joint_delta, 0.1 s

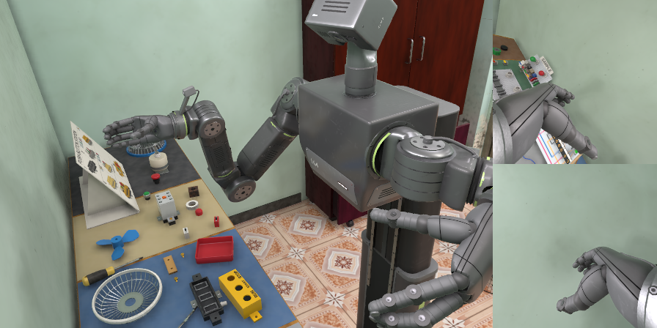R joints 34 14 -16 136 -4 -73 117, 541 -133 570, 76 64 12, 65 -76 -3, 62, tips 13 2 104, 18 76 105, 3 77 105, -10 77 102, -24 80 90. L joints 94 124 -57 126 -71 52 -78, 355 437 615, 73 -65 -22, -57 -75 34, 81, tips 13 10 103, 18 -89 104, 3 -89 105, -11 -90 102, -24 -88 86. Torso joints 854. Base. Camera 560 656 891, -30 -82 -49, -92 39 -9

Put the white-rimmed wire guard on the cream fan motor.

R422523528494505508513479t500513500i500488500m500488500r500488500l500489502 L499499501499500501500500 B500500500
